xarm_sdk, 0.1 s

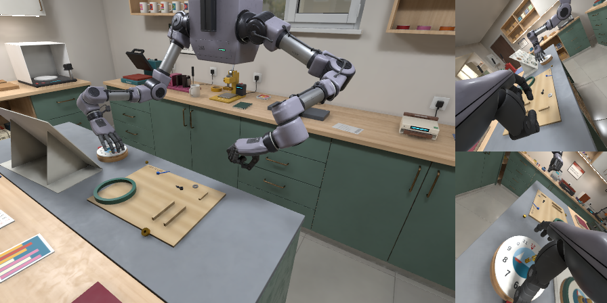R 496 -257 929, -1 0 -100, 0 100 0, 96, tips 15 -34 110, 28 126 110, 5 127 111, -18 127 107, -44 121 87. L 379 381 1023, 14 -31 -94, -40 85 -34, 10, tips 15 -29 108, 22 -64 109, 5 -44 74, -11 -40 66, -27 -38 59. Base. Camera 976 811 1453, -70 -55 -46, -63 78 2
right.set_servo_cartesian([496.4, -257.0, 929.4, 179.8, -0.4, -179.8])
right.set_gripper_position(850)
right.move_thumb(15.0, -33.5, 109.6)
right.move_index(28.3, 126.2, 110.2)
right.move_middle(5.0, 127.1, 111.0)
right.move_ring(-18.3, 126.6, 107.4)
right.move_little(-44.0, 120.7, 87.3)
left.set_servo_cartesian([379.4, 381.0, 1022.8, -160.3, -0.1, -155.1])
left.set_gripper_position(87)
left.move_thumb(15.2, -29.0, 108.4)
left.move_index(22.4, -63.8, 109.4)
left.move_middle(5.0, -43.8, 73.8)
left.move_ring(-11.3, -40.1, 66.5)
left.move_little(-27.0, -37.5, 59.1)
base.move(0.0, 0.0, 0.0)

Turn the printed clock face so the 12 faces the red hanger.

right.set_servo_cartesian([496.5, -257.0, 917.4, 179.8, -0.3, -179.7])
right.move_thumb(15.2, -33.8, 109.7)
right.move_index(28.1, 126.3, 110.1)
right.move_middle(5.0, 127.2, 110.8)
right.move_ring(-18.8, 127.2, 107.7)
right.move_little(-44.0, 121.0, 87.8)
left.set_servo_cartesian([379.6, 380.8, 1022.9, -160.3, -0.1, -155.1])
left.move_thumb(15.2, -29.3, 108.5)
left.move_index(22.3, -63.1, 109.3)
left.move_middle(5.0, -43.8, 73.7)
left.move_ring(-11.3, -39.3, 66.0)
left.move_little(-27.0, -37.5, 59.0)
base.move(0.1, -0.2, 0.0)
